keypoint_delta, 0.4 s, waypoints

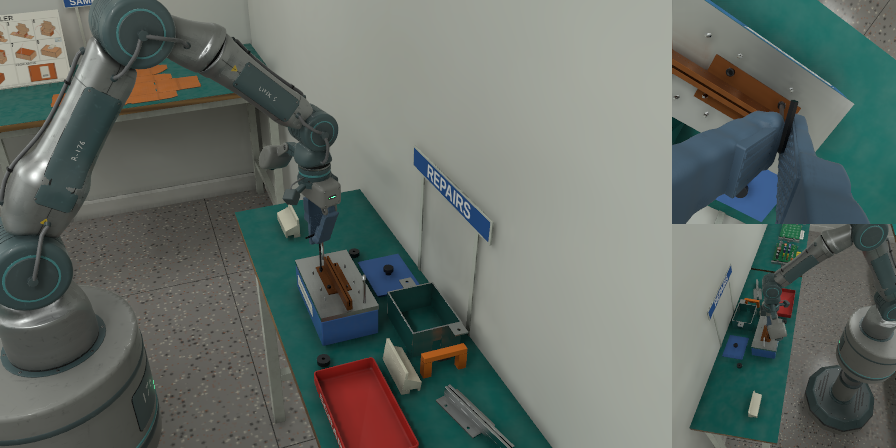R -63 730 1117, -1 100 0, -56 0 83, 3. Base. Camera 898, -2 53 85, 100 3 0

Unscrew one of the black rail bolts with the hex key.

R502500499505501516494501480
